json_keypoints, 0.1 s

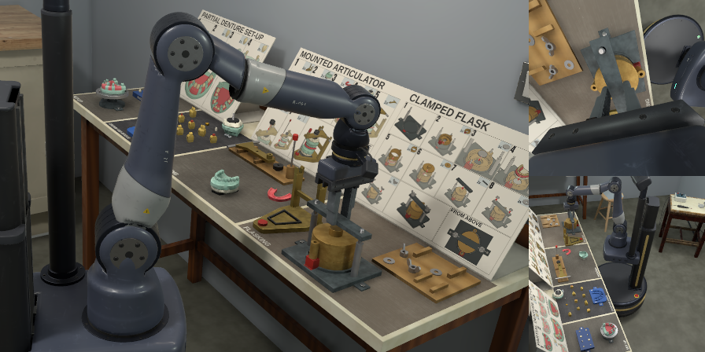R 464 -2 112, 0 0 -100, -93 -38 0, 26. Base. Camera -8 -1063 690, 26 88 -41, 97 -24 10
{"arm": {"points": [464.2, -2.1, 231.7, 485.2, 6.3, 111.7, 443.0, -10.8, 111.8]}, "base": [0.0, 0.0, 0.000]}

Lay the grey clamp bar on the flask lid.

{"arm": {"points": [463.9, -1.8, 224.9, 472.9, 1.8, 104.9, 454.3, -5.7, 105.0]}, "base": [0.1, -0.1, 0.000]}
